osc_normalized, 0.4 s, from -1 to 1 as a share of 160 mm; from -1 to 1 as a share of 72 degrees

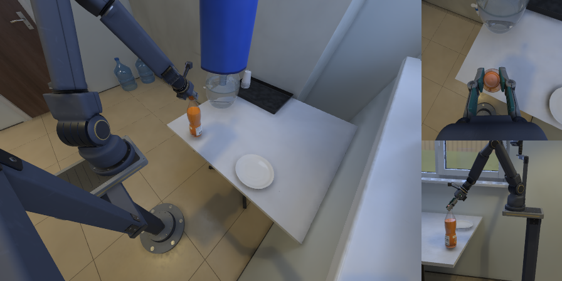R 530 90 284, 57 28 -77, 44 -90 0, 29. Camera 164 -406 693, 44 44 -78, 71 -71 0

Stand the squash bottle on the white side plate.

[0.031, -0.313, 0.218, 0.003, 0.001, -0.033, 1.00]
